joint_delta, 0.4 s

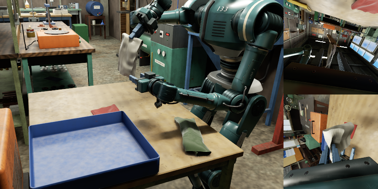R joints 82 33 -67 128 48 -99 147, 468 -71 337, 73 13 -68, -60 -38 -71, 9. L joints 14 0 -7 92 88 -74 107, 472 -11 180, 17 -99 0, 99 17 0, 45. Torso joints 435. Base. Camera 873 958 518, -37 -85 -37, -92 40 2

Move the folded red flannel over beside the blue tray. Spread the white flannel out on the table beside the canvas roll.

R500500500500500500500498 L506482481492481519502500 B500500500
